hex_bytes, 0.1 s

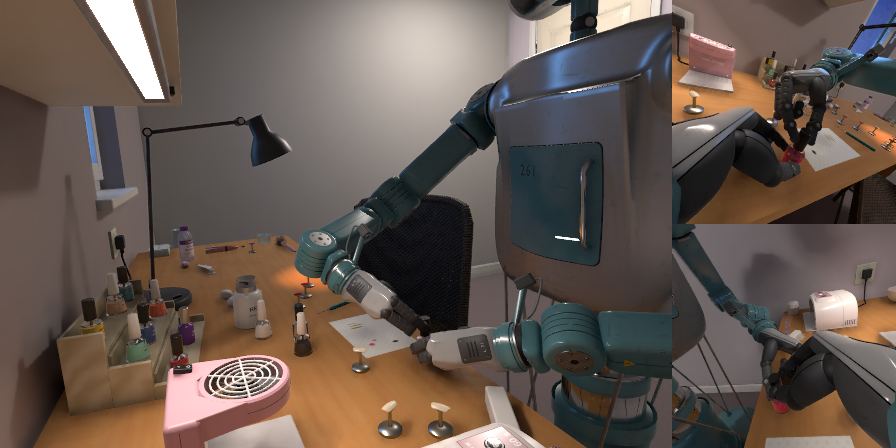R 126 281 620, 78 62 8, 11 0 -99, 4, tips 15 31 124, 16 55 125, 7 44 68. L 134 319 616, -23 47 85, 97 0 26, 10, tips 15 -29 124, 16 -64 125, 7 -45 63. Camera 339, -1 17 99, 100 5 0

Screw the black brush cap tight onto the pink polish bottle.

7FD7FA7FD75C7FF884FFF8008008008008008008008017EE800800800800800800FFF800800800800800800800800800
